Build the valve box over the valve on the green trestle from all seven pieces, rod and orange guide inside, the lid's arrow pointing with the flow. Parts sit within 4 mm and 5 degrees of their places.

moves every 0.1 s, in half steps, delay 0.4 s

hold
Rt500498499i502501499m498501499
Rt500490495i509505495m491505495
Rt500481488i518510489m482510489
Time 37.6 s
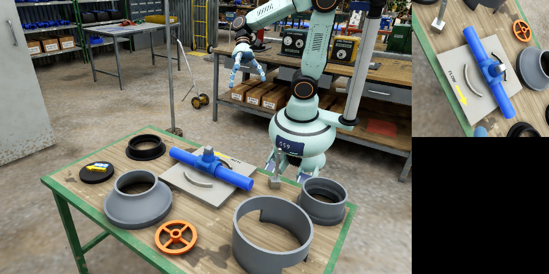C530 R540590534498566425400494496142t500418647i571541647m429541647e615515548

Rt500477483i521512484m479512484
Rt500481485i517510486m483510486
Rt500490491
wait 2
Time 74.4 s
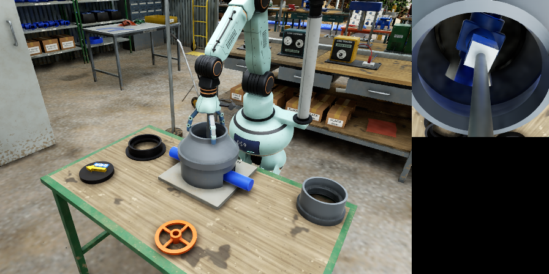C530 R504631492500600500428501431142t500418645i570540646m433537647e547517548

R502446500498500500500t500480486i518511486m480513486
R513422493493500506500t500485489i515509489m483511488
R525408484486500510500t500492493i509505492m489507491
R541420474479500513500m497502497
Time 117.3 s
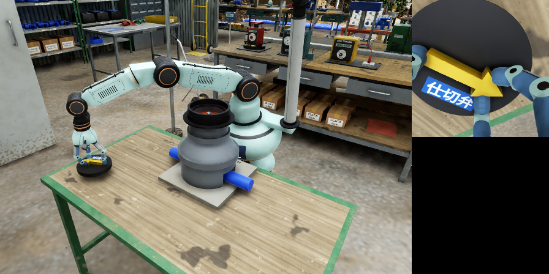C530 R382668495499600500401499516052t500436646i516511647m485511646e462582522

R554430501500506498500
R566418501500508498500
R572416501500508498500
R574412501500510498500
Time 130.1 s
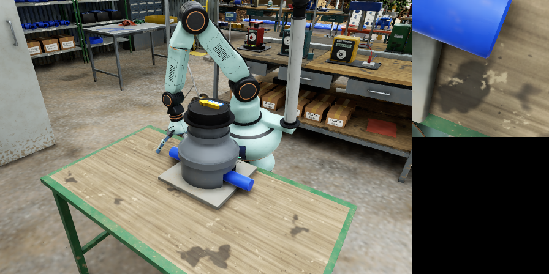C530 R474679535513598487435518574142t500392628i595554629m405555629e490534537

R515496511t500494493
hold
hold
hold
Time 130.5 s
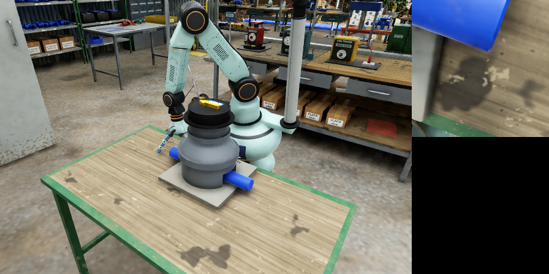C530 R475680536513598487436518575142t500391627i595554629m405555629e490534537

R500498498
R492496492
R483492490t500493493
R476488494
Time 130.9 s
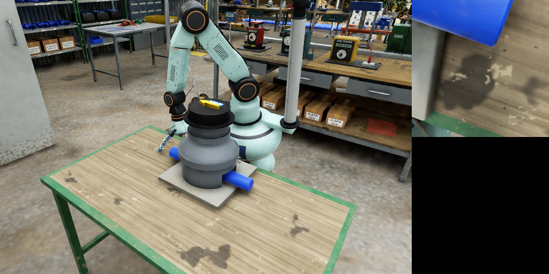C530 R476679537513598487437518575142t500391627i595554629m405555629e491534537

R473480507
R470470520t500497498
R463456525499500506500t500499499
R454446521501502512500t500499500
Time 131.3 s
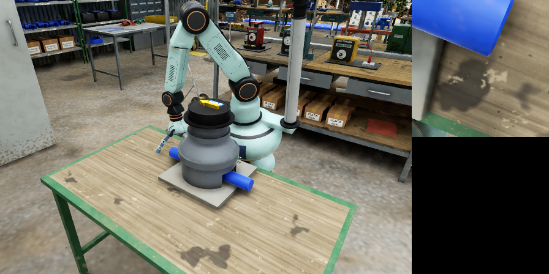C530 R473679535513598487433519572142t500392627i595554629m405555629e491534537

R449440510505502519500
R445438501506502523500
R441434496505504528500t500501500
R444434497505504528500t500501500
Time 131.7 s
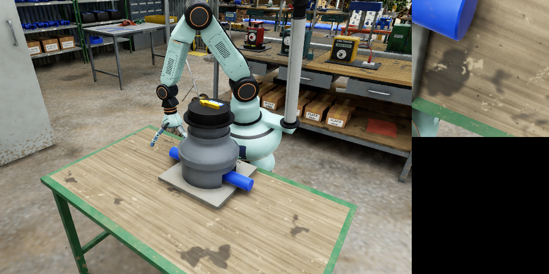C530 R465671539510599486432517571142t500391627i595554629m405555629e494531540

R446432497507504527500
R446436497506506525500
R450444498503506522500
R462456497502504518500
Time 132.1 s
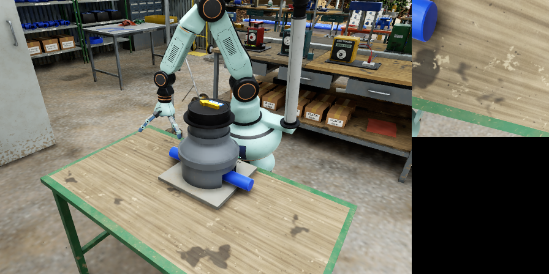C530 R451655540489599490432500574142t500391627i595554629m405555629e509522541

R479474499503502512500
R494492499
hold
hold
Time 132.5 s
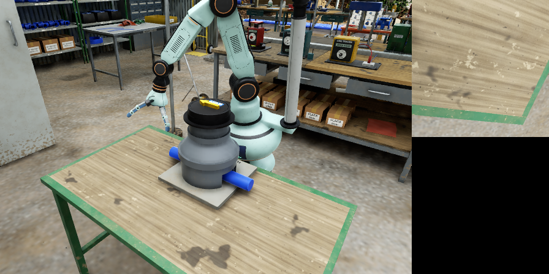C530 R441643539475597494436488576142t500391627i595554629m405555629e516520541

hold
hold
hold
hold
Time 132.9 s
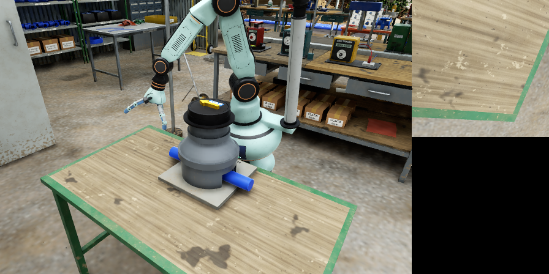C530 R439641539471596495437485576142t500391627i595554629m405555629e518519542

hold
hold
hold
hold
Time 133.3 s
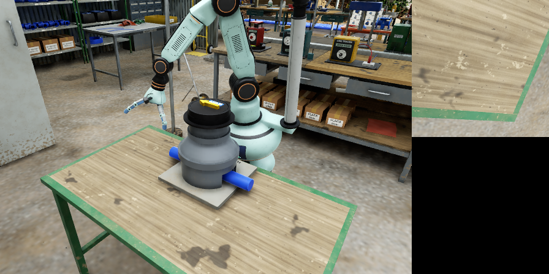C530 R439641539471596495437485576142t500391627i595554629m405555629e518519542

hold
hold
hold
hold
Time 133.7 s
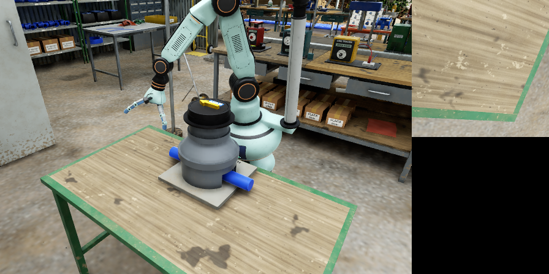C530 R439641539471596495437485576142t500391627i595554629m405555629e518519542

done
